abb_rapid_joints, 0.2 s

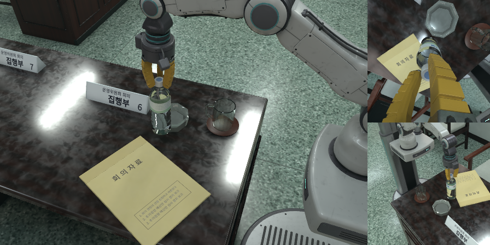R joints 4 53 52 72 37, 623 -39 249, 3 0 -100, -66 -75 -2, 27. Torso joints 504. Camera 295 645 844, 24 -66 -71, -94 -35 0
MoveAbsJ [4.0,53.5,52.5,72.1,37.4], vmax, fine, tool0;
g_MoveTo 26.6;
Set_torso [503.6];

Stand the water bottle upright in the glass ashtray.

MoveAbsJ [8.8,56.1,46.6,75.3,37.6], vmax, fine, tool0;
g_MoveTo 20.5;
